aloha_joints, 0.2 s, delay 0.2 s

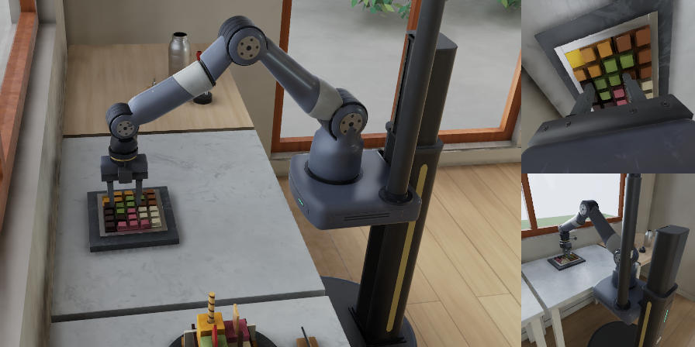R joints -6 57 60 0 63 -83, 635 64 871, 1 -1 -100, -100 0 -1, 55. Torso joints 493. Base. Camera 699 1519 1836, -23 -82 -52, -97 23 6
[-0.113, 0.991, 1.044, -0.007, 1.097, -1.456, 0.50, 0.493, 0.000, 0.000, 0.000]

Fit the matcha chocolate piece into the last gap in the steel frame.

[-0.114, 0.970, 1.037, -0.008, 1.127, -1.455, 0.67, 0.493, 0.000, 0.000, 0.000]
